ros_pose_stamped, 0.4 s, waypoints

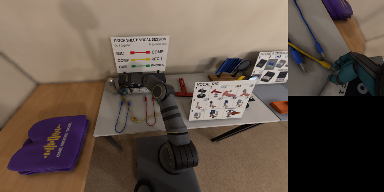R 564 278 43, 19 -19 -96, -2 98 -20, 24, tips 13 21 105, 18 58 106, 4 58 105. Base. Head -5 52. Camera 15 153 700, 61 -5 -79, -9 -100 0
pose: {position: {x: 0.5637, y: 0.2778, z: 0.0431}, orientation: {x: -0.021, y: 0.991, z: -0.098, w: 0.094}}
gripper: {position: 0.0236}
thumb: {thumb_x: 0.0128, thumb_y: 0.0215, thumb_z: 0.1046}
index: {index_x: 0.0176, index_y: 0.0579, index_z: 0.1056}
middle: {middle_x: 0.0036, middle_y: 0.0575, middle_z: 0.1052}
base: {forward: 0.0000, left: 0.0000, turn_left: 0.000}
head: {pan: -0.085, tilt: 0.909}

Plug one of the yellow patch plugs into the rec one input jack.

pose: {position: {x: 0.5458, y: 0.2857, z: 0.0292}, orientation: {x: -0.092, y: 0.993, z: -0.005, w: 0.071}}
gripper: {position: 0.0276}
thumb: {thumb_x: 0.0129, thumb_y: 0.0192, thumb_z: 0.1045}
index: {index_x: 0.0176, index_y: 0.0600, index_z: 0.1056}
middle: {middle_x: 0.0036, middle_y: 0.0593, middle_z: 0.1053}
base: {forward: 0.0000, left: 0.0001, turn_left: 0.000}
